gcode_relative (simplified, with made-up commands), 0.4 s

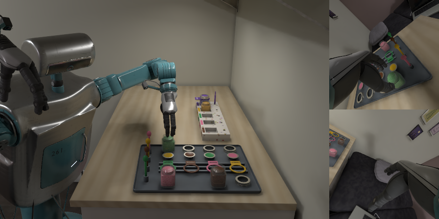R 445 -314 360, 0 0 -100, 100 0 0, 96, tips 15 -12 123, 21 106 124, 4 106 125. L 497 223 92, 0 0 -100, -64 77 0, 53, tips 15 -13 125, 24 -81 125, 6 -81 125. Base. Camera 984 -692 566, -45 82 -36, 88 48 0

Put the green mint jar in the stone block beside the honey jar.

T2 G91 G1 X-0.7 Y1.2 Z-0.2 A0.0 B0.0 C0.0 S53.6
